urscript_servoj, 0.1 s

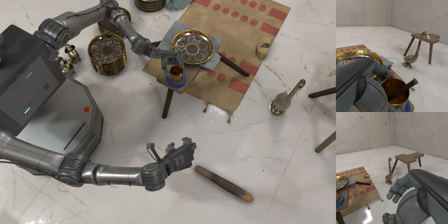R joints 78 1 43 57 -81 -1, 781 146 616, -36 48 -80, 73 68 8, 32, tips 18 31 148, 28 80 149, 7 81 149, -12 48 79, -26 47 70. L joints -11 62 126 16 -66 116, 530 561 400, 60 -25 -76, -40 -92 -1, 68, tips 18 -17 148, 28 -108 153, 7 -98 149, -12 -51 67, -26 -49 60. Torso joints 213. Camera 934 -191 1732, -21 36 -91, 86 51 0
servoj([1.3569, 0.0091, 0.7555, 0.9967, -1.4197, -0.0228]) # right
rq_move(183) # right
set_thumb([0.018, 0.031, 0.148]) # right
set_index([0.028, 0.080, 0.149]) # right
set_middle([0.007, 0.081, 0.149]) # right
set_ring([-0.012, 0.048, 0.079]) # right
set_little([-0.026, 0.047, 0.070]) # right
servoj([-0.1952, 1.0859, 2.1972, 0.2786, -1.1593, 2.0226]) # left
rq_move(103) # left
set_thumb([0.018, -0.017, 0.148]) # left
set_index([0.028, -0.108, 0.153]) # left
set_middle([0.007, -0.098, 0.149]) # left
set_ring([-0.012, -0.051, 0.067]) # left
set_little([-0.026, -0.049, 0.060]) # left
set_torso([0.213])

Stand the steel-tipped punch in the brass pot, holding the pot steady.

servoj([1.3563, 0.0092, 0.7569, 0.9964, -1.4202, -0.0222]) # right
set_thumb([0.018, 0.030, 0.148]) # right
servoj([-0.1979, 1.0653, 2.1886, 0.2653, -1.1514, 2.0092]) # left
rq_move(137) # left
set_thumb([0.019, -0.033, 0.146]) # left
set_index([0.028, -0.112, 0.151]) # left
set_middle([0.007, -0.085, 0.147]) # left
